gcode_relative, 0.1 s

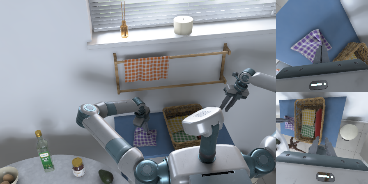R 589 -276 221, 14 34 -93, 0 -94 -35, 27. L 665 180 55, 24 -18 -95, 77 -56 30, 2. Base. Camera -752 311 1364, 81 -5 -58, -10 -99 -5

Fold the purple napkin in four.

T2 G91 G1 X3.1 Y-2.0 Z-1.0 A1.5 B2.5 C1.5 S0.0
